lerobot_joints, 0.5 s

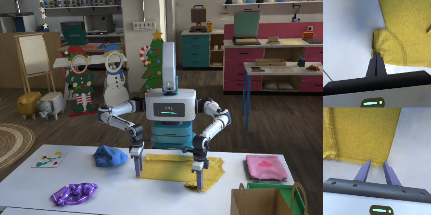R joints 98 28 -97 86 97 -87 -33, 509 -128 785, 0 0 -100, 100 0 0, 46. L joints 99 21 -106 49 105 -86 -77, 618 220 785, -1 0 -100, -97 23 1, 2. Torso joints 195. Base. Camera 1930 280 1725, -92 -17 -35, -17 99 -4
{"right_j1.pos": 97.8, "right_j2.pos": 27.9, "right_j3.pos": -97.0, "right_j4.pos": 85.8, "right_j5.pos": 97.2, "right_j6.pos": -87.5, "right_j7.pos": -32.5, "right_grip.pos": 36, "left_j1.pos": 99.1, "left_j2.pos": 21.0, "left_j3.pos": -106.4, "left_j4.pos": 49.0, "left_j5.pos": 105.2, "left_j6.pos": -86.5, "left_j7.pos": -76.9, "left_grip.pos": 1, "t1.pos": 194.8, "forward.pos": 0.0, "left.pos": 0.0, "turn_left.pos": 0.0}

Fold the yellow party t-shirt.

{"right_j1.pos": 97.8, "right_j2.pos": 27.9, "right_j3.pos": -96.9, "right_j4.pos": 85.7, "right_j5.pos": 97.3, "right_j6.pos": -87.5, "right_j7.pos": -32.6, "right_grip.pos": 36, "left_j1.pos": 99.0, "left_j2.pos": 21.3, "left_j3.pos": -106.2, "left_j4.pos": 49.1, "left_j5.pos": 105.1, "left_j6.pos": -86.2, "left_j7.pos": -77.0, "left_grip.pos": 37, "t1.pos": 194.7, "forward.pos": -0.1, "left.pos": 0.1, "turn_left.pos": 0.0}
